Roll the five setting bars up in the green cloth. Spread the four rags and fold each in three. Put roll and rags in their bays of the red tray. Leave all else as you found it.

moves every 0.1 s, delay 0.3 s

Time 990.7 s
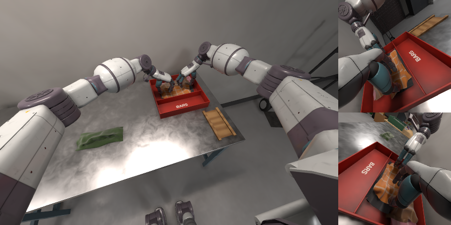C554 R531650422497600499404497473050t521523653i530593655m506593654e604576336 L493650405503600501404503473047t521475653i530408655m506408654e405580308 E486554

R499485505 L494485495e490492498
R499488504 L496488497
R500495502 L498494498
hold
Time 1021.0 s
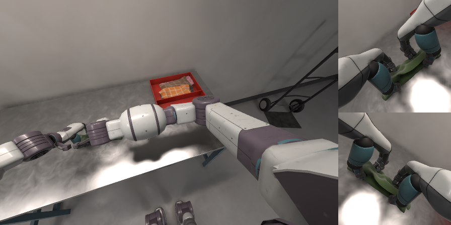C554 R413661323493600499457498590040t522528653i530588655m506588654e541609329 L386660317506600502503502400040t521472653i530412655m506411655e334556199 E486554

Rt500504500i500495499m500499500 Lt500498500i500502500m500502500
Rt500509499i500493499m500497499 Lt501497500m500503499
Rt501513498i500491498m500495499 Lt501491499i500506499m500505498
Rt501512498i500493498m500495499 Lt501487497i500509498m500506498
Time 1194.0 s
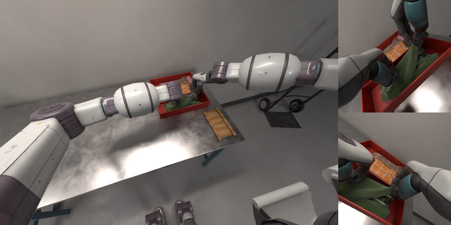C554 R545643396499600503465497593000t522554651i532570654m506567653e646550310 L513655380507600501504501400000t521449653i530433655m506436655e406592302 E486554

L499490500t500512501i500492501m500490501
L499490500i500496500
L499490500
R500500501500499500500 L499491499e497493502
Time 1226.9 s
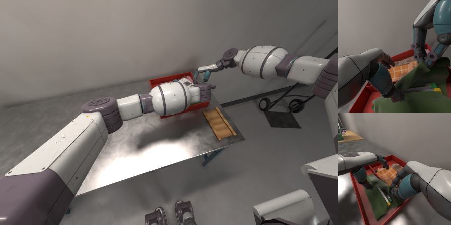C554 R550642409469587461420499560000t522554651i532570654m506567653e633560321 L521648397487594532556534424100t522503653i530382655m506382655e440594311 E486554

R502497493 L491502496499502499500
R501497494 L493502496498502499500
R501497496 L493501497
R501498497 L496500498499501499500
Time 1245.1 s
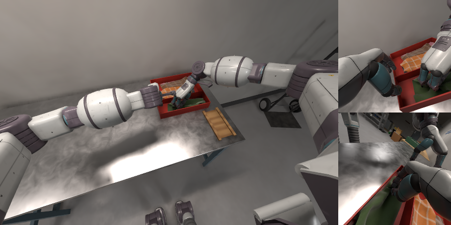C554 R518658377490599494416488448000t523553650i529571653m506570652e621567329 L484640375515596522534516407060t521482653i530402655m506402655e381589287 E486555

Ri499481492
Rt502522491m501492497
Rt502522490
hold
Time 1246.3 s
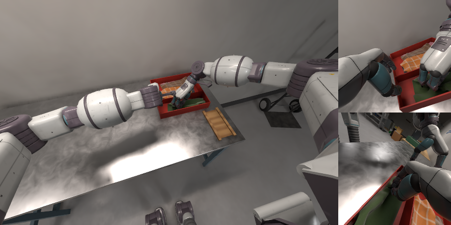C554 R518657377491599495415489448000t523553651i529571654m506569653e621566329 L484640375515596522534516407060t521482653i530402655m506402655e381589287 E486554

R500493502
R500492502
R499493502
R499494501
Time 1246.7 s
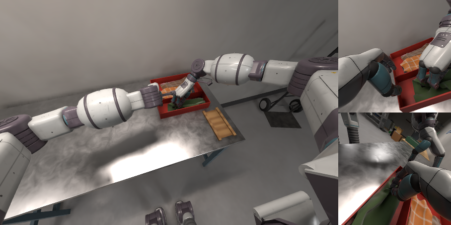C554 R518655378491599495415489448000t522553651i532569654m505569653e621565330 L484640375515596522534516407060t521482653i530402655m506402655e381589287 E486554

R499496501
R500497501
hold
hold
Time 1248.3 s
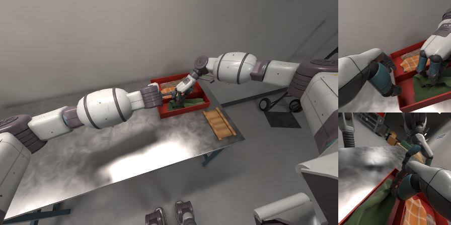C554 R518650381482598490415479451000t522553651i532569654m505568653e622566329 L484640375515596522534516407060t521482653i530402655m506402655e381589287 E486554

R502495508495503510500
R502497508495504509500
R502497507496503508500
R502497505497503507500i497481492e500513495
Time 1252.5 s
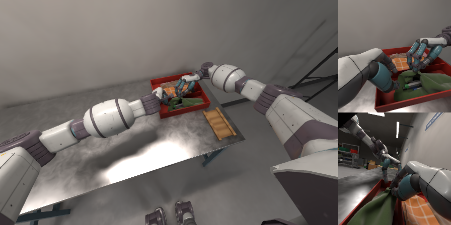C554 R519646389455573448419443489000t521553651i533568654m505568654e606592327 L497647377544586525536509407030t521467654i530417654m506417655e382602280 E486554

L497495499502515505500
L497495498502516505500e488475505
L497494498502516506500e488472506
L497494498503516506500e489472506
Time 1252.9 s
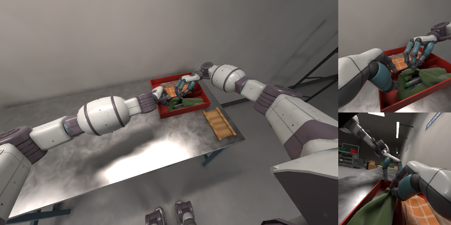C554 R519646389455573448419443489000t521553651i532568654m505568654e606592328 L496646376542588520519514403030t521467654i530417654m506417655e378595280 E486554

L498495498502517505500
L497496498502516505500
L497495498502515505500
L498496498502514505500
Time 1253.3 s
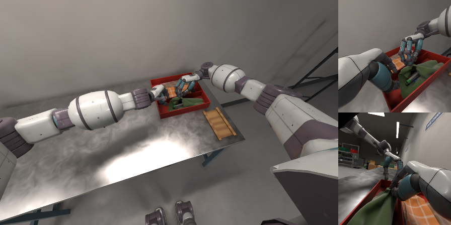C554 R519646389455573448419443489000t521553651i532568654m505568654e606592328 L495644375538591515498517402030t521467654i530417654m506417655e374585283 E486554

L498496499501512505500
L499497499501509503500
L499497499501507502500
L499499499500504501500
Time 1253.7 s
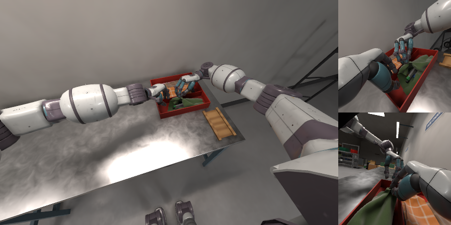C554 R519646389455573448419443489000t521553651i532568654m505568654e606592328 L494642374534594510474520405030t521467654i530417654m506417655e371575285 E486554

hold
hold
hold
hold
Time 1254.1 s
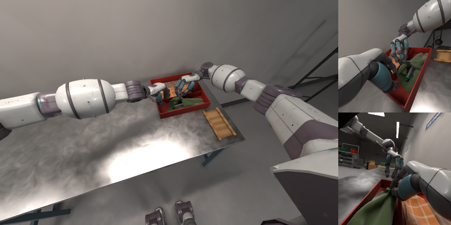C554 R519646389455573448419443489000t521553651i532568654m505568654e606592328 L493641373531595508462520410030t521467654i530417654m506417655e370569287 E486554

Lt500502500i499498501m500500499
Lt500512502i498486503m500510493
Lt500528502i496470502m501526471
Lt501536500i494465499m502527454
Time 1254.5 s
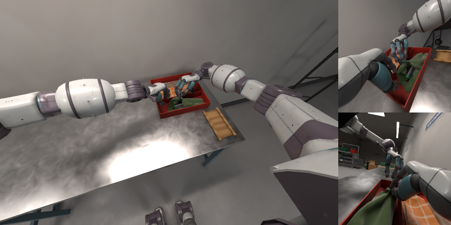C554 R519646389455573448419443489000t521553651i532568654m505568654e606592328 L493641373531595508461520410030t521467654i530417654m506417655e370568287 E486554

Lt501535497i494469496m502516450
Lt500523496i497481496m501504472
Li498491497m501500485
Lm500500494
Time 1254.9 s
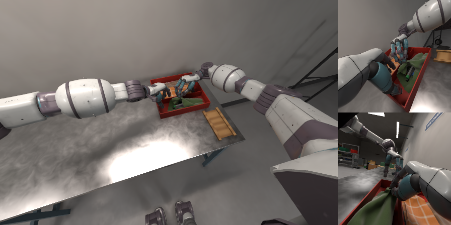C554 R519646389455573448419443489000t521553651i532568654m505568654e606592328 L493641373531595508462520410048t521484656i527396657m507436637e370568287 E486554

hold
L500500500500501501500t500497501i499502501
R500500502501500500500 L501500500500503501500t500494501i499504500
R500500503 L502500500500505502500t500491501i499507500
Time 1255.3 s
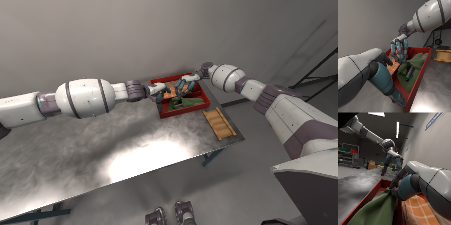C554 R519646389455573448419443489000t521553651i532568654m505568654e606592328 L493641373531595508462520410084t521513652i522374654m508445595e370568287 E486554

R500500504501500500500 L502501499500506502500t500489501i500509500e503484508
R499501505501500500500 L503501498500507503500t500489500i500509500
R499501506502500500500 L503500498501508503500t500489500i500510500
R500501506 L503500498500510503500t500490500i500511500
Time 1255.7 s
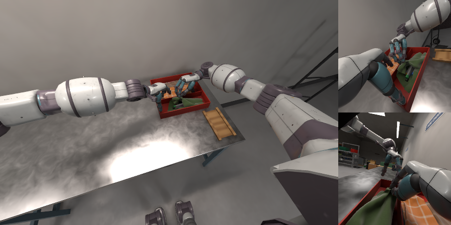C554 R519646390455574449419443489000t521553651i533568654m505568654e605592328 L494641373529595507458519411075t521507653i521380655m508445593e371566289 E486554

R501500507502500499500 L503501498500510504500t500490500i500511500
R500501507502499500500 L504499499500510504500t500489500i500511500
R500501507502499500500 L504501498500511504500t500490500i500511500
R499502506502500500500 L504501498500511504500t500491500i501511500e516463517
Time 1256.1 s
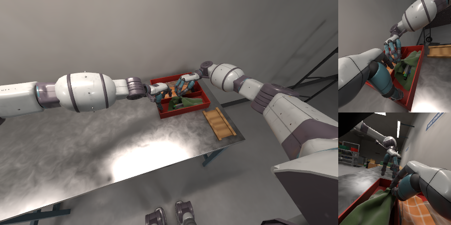C554 R518647392455574450419443488000t521553651i533568654m505568654e603592329 L495642372526597504447518417055t522494653i521392655m508445593e373558293 E486554

R500500506 L504501498500511504500t500491500i501511500e519461517
R500501505502500500500 L505500498500511504500t500491500i501506500e522461517
R500500505 L505500498500510503500t500490500i500505500e522467515
R500501503501500499500 L504501499500510503500t500501500i500501500e517478511
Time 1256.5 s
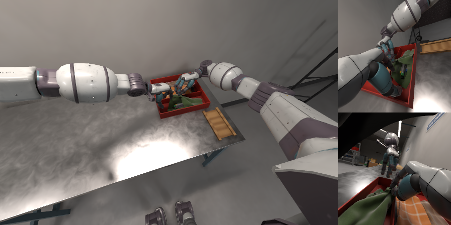C554 R518647395456576452419444486000t521553651i533568654m505568654e601591330 L496642372521598502435515425039t521483653i521404655m508445593e378546299 E486554

R499500503501500499500 L504502499501509503500t501494498i501511498m500500498
L505501499501509503500t500499500i500501500m501500500
L504501499501508502500t500495500i500501500m500500501
L505501499501507501500m500500501
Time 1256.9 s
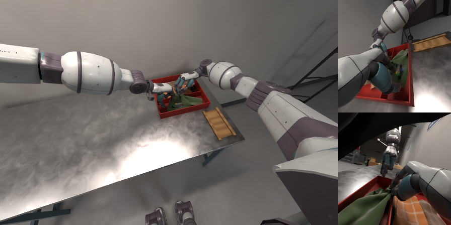C554 R518648397456577453419444485000t521553651i533568654m505568654e598591332 L497642371516599499423512437024t521473654i523413655m508445593e385534305 E486554

L506503499501506501500t500493499i501507499m500500499e502511502
R500500500 L507503500501506501500t501483496i502518496m500501496e503510503
L509503501502506501500t500498500i500501500m500501500
L511505501502506501500t500504501i499493501m500500502
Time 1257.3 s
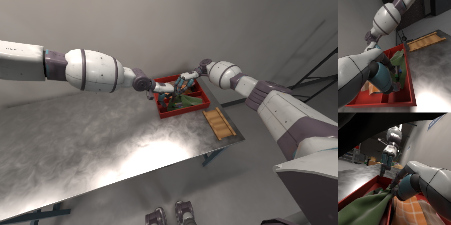C554 R518648398457577454418445484000t521553651i533568654m505568654e598591332 L499643371512599499416510447019t522470653i523415655m509446593e387535306 E486554

L512505502502506501500t499509502
L513507502502506501500i499495501m500499501
L513507502502505501500
L513506502502505500500
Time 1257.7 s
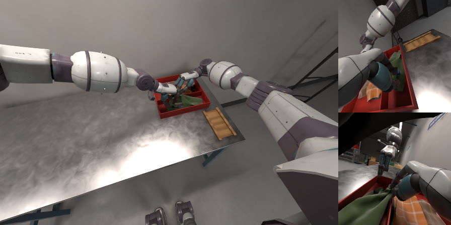C554 R518647397457577454418445484000t521553651i533568654m505568654e599591331 L503644371511599501411510455010t522464652i523421654m509446592e389539307 E486555

L513506502502505500500
L512507502502504501500
L513505502502504501500e512504506
L512505502502504500500e511505505
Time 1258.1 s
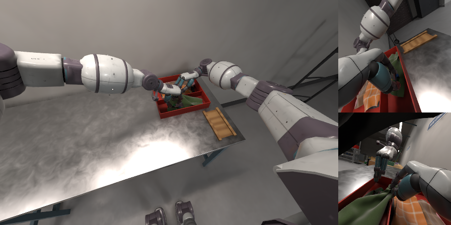C554 R518648397457577454418445484000t521553651i533568654m505568654e599591331 L508646371510600502408510461017t521468653i523416655m509446593e393544309 E486554

L510506501502503500500e508507503
L507505501502502500500e506506502
L506503501501502500500e505504502
L504502501e504503502
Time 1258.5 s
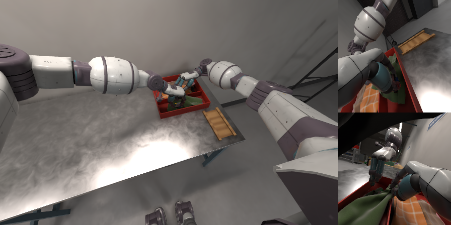C554 R518648397457577454418445484000t521553651i533568654m505568654e599591332 L513649372509600504406510468017t521468653i523416655m509445593e397548311 E486554

Le502502501
hold
hold
hold
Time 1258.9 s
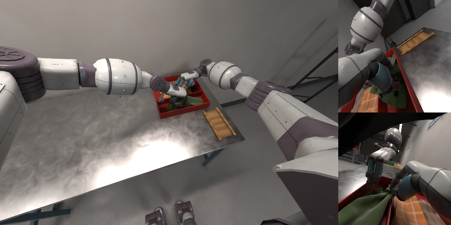C554 R518648397457577454418445484000t521553651i533568654m505568654e599591332 L516651373509599506405510471017t521468653i523416655m509445593e399550312 E486554

hold
hold
L500502500
L499505500499500501500
L499508500498500501500
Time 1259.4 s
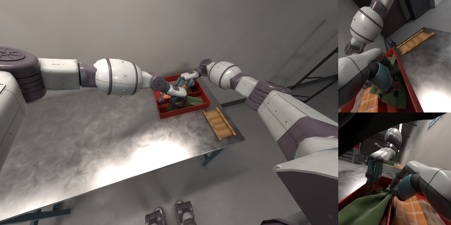C554 R518648397457577454418445484000t521553651i533568654m505568654e599591332 L516651373509599506405510471017t521468653i523416655m509445593e399550312 E486554

L499509500497500501500
L499509500
L500508501499500500500
L501507500
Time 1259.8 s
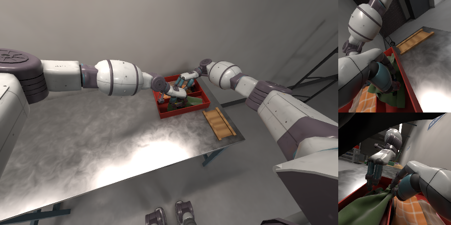C554 R518648397457577454418445484000t521553651i533568654m505568654e598591332 L516654373508600504405509471017t521468653i523416655m509445593e400552312 E486554

L501506500
L502505501
L502506501
L502505501
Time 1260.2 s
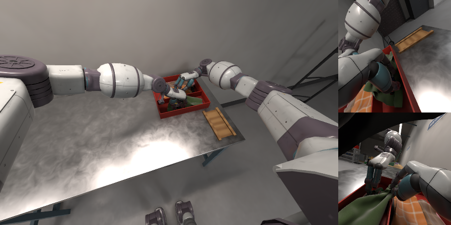C554 R518648397457577454418445484000t521553651i533568654m505568654e599591332 L516657373508600502405508471017t521468653i523416655m509445593e401556312 E486554

L502503501
hold
hold
hold
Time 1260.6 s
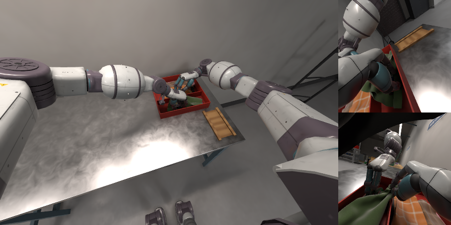C554 R518648397457577454418445484000t521553651i533568654m505568654e598591332 L517659374508600502405508471017t521468653i523416655m509445593e401558312 E486554

L500501498500500501500
L501502497t500498500i500502500
Lt500497500i500503500
L501501500t500491498i501509498m500500497
L501501501499500501500t502480495i503519495m500501496
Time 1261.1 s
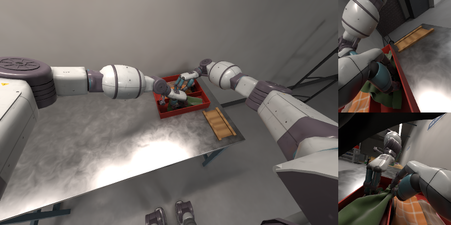C554 R518648397457577454418445484000t521553651i533568654m505568654e599591332 L517659373507600502405507471017t521468653i523416655m509445593e402557313 E486554

Lt503471490i505528490
L501500501t503474491i504524491m500500496
L501499501500500501500i503519492m500500496
L502499500t502483493m500500496
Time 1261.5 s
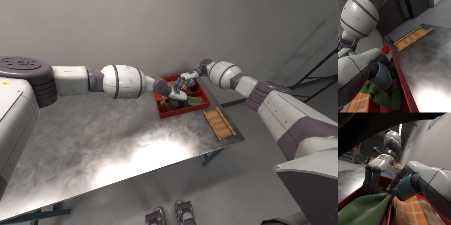C554 R518648397457577454418445484000t521553651i533568654m505568654e599591332 L518660373506600501405507471000t522455650i525429652m509446590e403557313 E486554

L502500500t502481493i504520492m500500496
L501500500500500501500i504521491m500500496
L501500501t502480493i504522491m500500496e504495503
Lt501479491i503524489m500500496e505494503
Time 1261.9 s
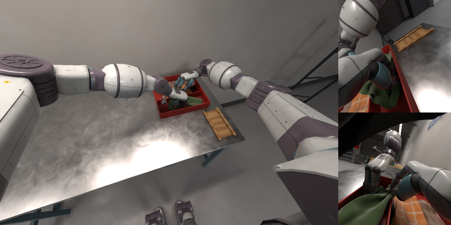C554 R518648397457577454418445484000t521553651i533568654m505568654e599591332 L518659373505600501405506471000t523449649i525431652m509446586e404556314 E486554

L500501500499501502500i503525489m500499497
L500500500t502478491i505526489
L501500500499500501500m500498499
L501500500499499501500i505526488m500499499
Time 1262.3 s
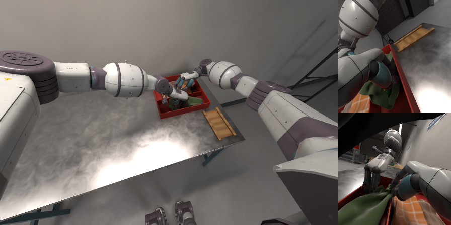C554 R518648397457577454418445484000t521553651i533568654m505568654e598591332 L518659373505600502405505471000t523449650i525430653m509446581e405555315 E486554

L501500501500500502500t503477490i505528487
Lt503476490
L500500501t503479492i505525489
Lt502478491i504527488
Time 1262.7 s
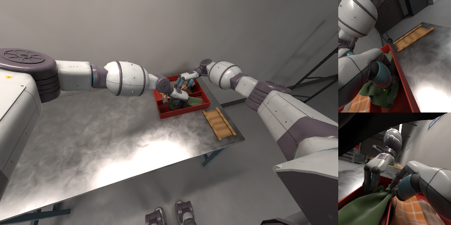C554 R518648398457577454418445484000t521553651i533568654m505568654e598591332 L519659373503600500404503471000t522448650i525431654m509444579e407554315 E486554

Lt503477490i505530486
hold
Lt503476489i506530486
hold
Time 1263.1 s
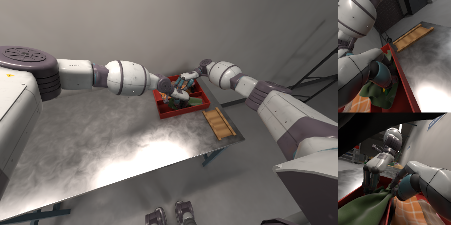C554 R518648397457577454418445484000t521553651i533568654m505568654e598591332 L519659374501600501404502471000t522447651i524430654m509444578e408553316 E486554

hold
Li506532485
hold
Lt503483493i505526489
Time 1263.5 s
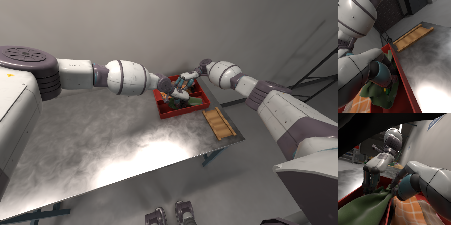C554 R518648398457577454418445484000t521553651i533568654m505568654e598591332 L519659374501600501404501471000t522446650i524429655m509444578e408552316 E486554

Lt501490496i503520492m500499498
Lt501494498i503515495m500500499
hold
hold
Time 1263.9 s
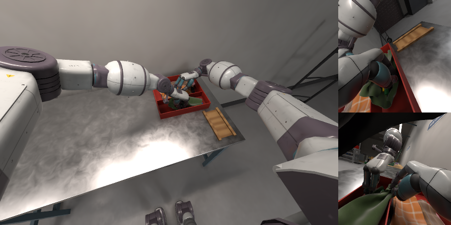C554 R518648397457577454418445484000t521553651i533568654m505568654e599591332 L519659373501600501404502471000t522446650i524429655m509444578e408553316 E486554

Lm500500501
hold
L501499500
L500497500
L500495501501500499500
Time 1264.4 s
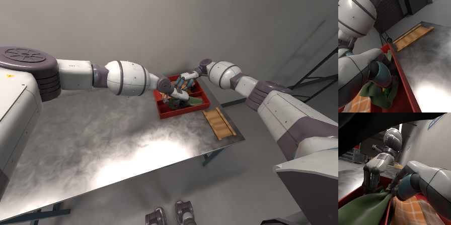C554 R518648397457577454418445484000t521553651i533568654m505568654e598591332 L519659373501600501404502471000t522447651i525429655m509444577e408553316 E486554

L500493501502500498500
L500492501503500498500
L499491501503500498500
L499492502503500498500
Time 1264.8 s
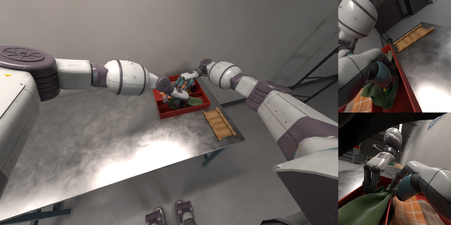C554 R518648397457577454418445484000t521553651i533568654m505568654e598591332 L519658374502600502404503472000t522447651i525429655m509444578e407552316 E486554

L499494502502500497500
L500494502502500498500
L499496503502500498500
L499495505503500498500
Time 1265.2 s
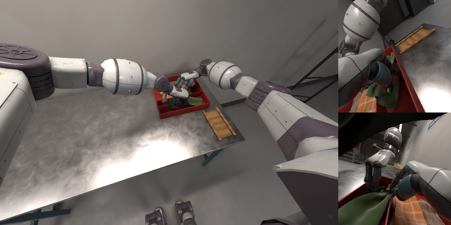C554 R518648398457577454418445484000t521553651i533568654m505568654e598591332 L519655375505600506404506472000t522447651i525429655m509444578e405550315 E486554

L498497505503500498500
L498496506503500499500
L498497506502500499500
L498497506502500499500
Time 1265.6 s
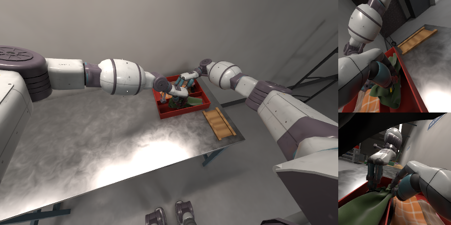C554 R518648397457577454418445484000t521553651i533568654m505568654e598591332 L518653376508599510405510472000t522447651i525429655m509444578e402551314 E486554

L498498504502500499500
L499498503
hold
hold
